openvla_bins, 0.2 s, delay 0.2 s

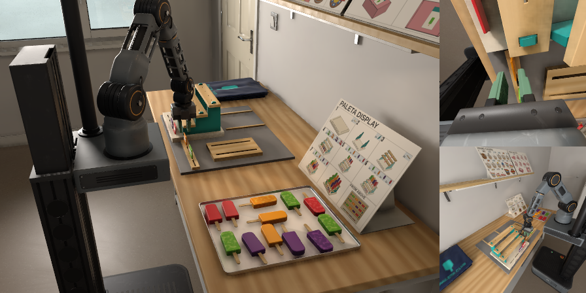R -146 -76 1667, 1 89 45, 97 -12 23, 22. Base. Camera 775, -1 -89 -45

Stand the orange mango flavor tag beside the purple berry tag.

128 128 128 128 128 128 60 128 128 128
